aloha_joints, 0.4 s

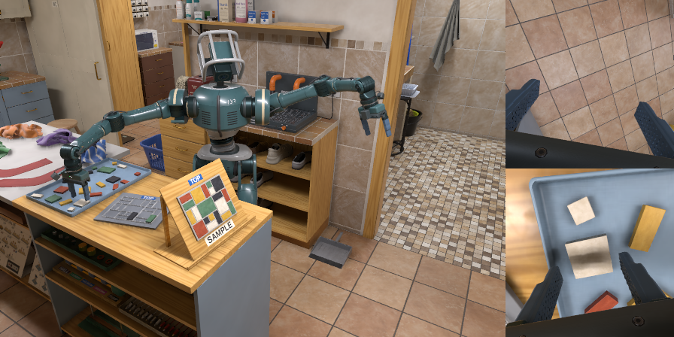R joints 78 63 -84 49 -91 84 7, 491 -584 906, 0 1 -100, -35 -94 0, 66. L joints -23 116 25 57 94 -88 -82, 417 693 1183, 13 34 -93, 85 45 28, 110. Torso joints 404. Base. Camera 1945 214 1756, -90 -2 -44, -3 100 0
[-0.405, 2.027, 0.438, 0.987, 1.649, -1.539, -1.427, 1.00, 1.369, 1.097, -1.465, 0.864, -1.587, 1.460, 0.118, 0.60, 0.404, 0.000, 0.000, 0.000]

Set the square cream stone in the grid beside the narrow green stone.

[-0.405, 2.027, 0.438, 0.987, 1.649, -1.539, -1.426, 1.00, 1.343, 1.087, -1.465, 0.848, -1.580, 1.435, 0.115, 0.60, 0.404, 0.000, 0.000, 0.000]
